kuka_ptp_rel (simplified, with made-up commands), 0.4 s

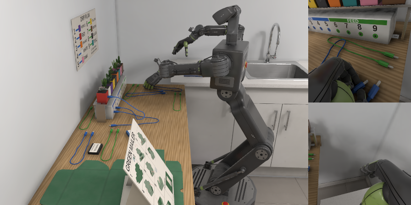R joints -3 100 15 127 -97 54 -110, 429 -300 198, 11 41 -91, 96 -27 0, 96, tips 15 -12 123, 21 106 124, 4 106 125, -13 107 122, -28 104 102. L joints 78 -3 -98 70 41 -95 151, 577 -38 -4, 39 -19 -90, -42 -91 1, 4, tips 18 -32 106, 18 -59 107, 6 -44 74, -10 -41 66, -22 -40 59. Torso joints 433. Base. Camera -237 1729 764, 36 -84 -41, -92 -39 -1

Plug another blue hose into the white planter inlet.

R: PTP_REL {A1 0.18, A2 -0.15, A3 -0.03, A4 0.10, A5 -0.06, A6 0.18, A7 0.02}
L: PTP_REL {A1 0.02, A2 0.05, A3 0.00, A4 0.17, A5 -0.01, A6 -0.08, A7 0.08}
L: GRIP(0.0)
L: SET_thumb({thumb_x 1.1, thumb_y -12.9, thumb_z -4.5})
L: SET_index({index_x 1.7, index_y 12.3, index_z -6.1})
L: SET_middle({middle_x 0.1, middle_y 0.0, middle_z -4.4})
L: SET_ring({ring_x 0.1, ring_y 0.0, ring_z -3.6})
L: SET_little({little_x 0.4, little_y 0.2, little_z -2.7})
